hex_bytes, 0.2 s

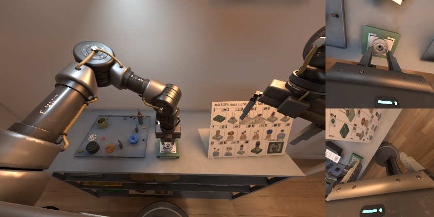R 299 248 195, 0 100 0, 70 0 -71, 110. L 26 502 294, 3 100 2, 100 -3 -2, 42. Base. Camera 588, 0 67 74, 100 0 0

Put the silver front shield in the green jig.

80080080080080080000081A8148258397D97FFB58800800800
